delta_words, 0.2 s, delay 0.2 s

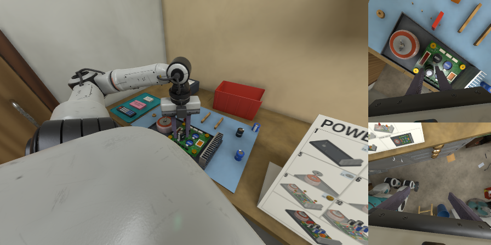R 396 223 -324, 0 100 0, 54 0 -84, 128. L -13 380 350, 0 100 0, 99 0 12, 38. Base. Head 58 42. Camera 440, 0 67 74, 100 0 0

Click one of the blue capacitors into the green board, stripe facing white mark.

R right 0 L up 17 tipaway 0 B500500500 E499500
